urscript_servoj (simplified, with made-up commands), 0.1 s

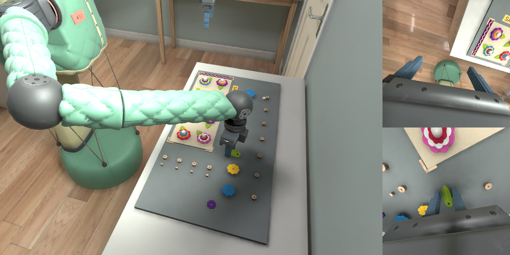R joints 99 53 -113 89 -84 74 -130, 852 -415 26, 0 0 -100, 28 96 0, 28. L joints 94 49 -84 118 -84 96 -110, 668 176 208, 0 0 -100, 0 -100 0, 110. Torso joints 582. Camera 839 -1006 739, -14 68 -72, 98 21 0
right: servoj([1.7310, 0.9237, -1.9736, 1.5506, -1.4714, 1.2878, -2.2632])
right: rq_move(190)
left: servoj([1.6394, 0.8617, -1.4666, 2.0675, -1.4653, 1.6829, -1.9270])
left: rq_move(0)
set_torso([0.582])

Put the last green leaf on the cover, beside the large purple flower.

right: servoj([1.7277, 0.9234, -1.9737, 1.5501, -1.4728, 1.2849, -2.2638])
